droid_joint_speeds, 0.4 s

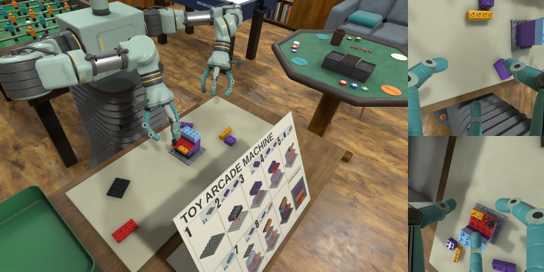R joints 110 32 -98 116 -139 108 62, 537 -143 141, 50 -11 -86, -84 19 -52, 63, tips 0 -40 147, 34 20 147, -34 20 147. L joints 96 56 -83 121 -106 79 -18, 470 160 117, 25 -46 -86, 42 -75 52, 87, tips 0 52 147, 45 -26 147, -44 -26 147. Torso joints 245. Base. Camera 957 -500 656, -45 56 -69, 75 66 5

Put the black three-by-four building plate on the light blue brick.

[0.02, 0.23, -0.15, 0.11, -0.15, 0.28, 0.35, 0.55, 0.000, 0.000, 0.000, 0.000, 0.000, 0.000, 0.000, 0.000, 0.000, 0.00, 0.00, 0.00, 0.00, 0.00, 0.00, 0.00, 0.38, 0.000, 0.000, 0.000, 0.000, 0.000, 0.000, 0.000, 0.000, 0.000, 0.000, 0.000, 0.000, 0.000]
